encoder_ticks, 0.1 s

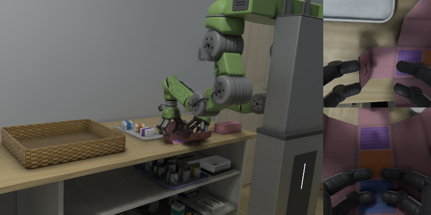R joints -1 -22 70 45 73 -115 38, 463 -43 812, -3 57 -82, 100 6 1, 10, tips 18 -13 131, 18 13 131, -18 13 130, -18 -13 130. L joints -10 -29 81 52 50 -128 152, 449 109 840, 1 -9 -100, 8 -99 9, 48, tips 18 33 132, 18 -30 131, -18 -30 131, -18 33 132. Torso joints 688. Base. Camera -723 1012 1242, 80 -57 -18, -57 -82 6
2032,1800,2850,2555,2879,745,2479,10,18,-13,131,18,13,131,-18,13,130,-18,-13,130,1929,1715,2968,2638,2621,594,3776,48,18,33,132,18,-30,131,-18,-30,131,-18,33,132,688,0,0,2048

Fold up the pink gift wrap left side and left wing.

2037,1816,2817,2542,2880,764,2446,10,18,-13,130,18,13,130,-18,22,136,-18,-13,137,1924,1729,2968,2619,2645,603,3783,43,18,33,132,18,-25,131,-18,-26,131,-18,33,131,687,0,0,2048
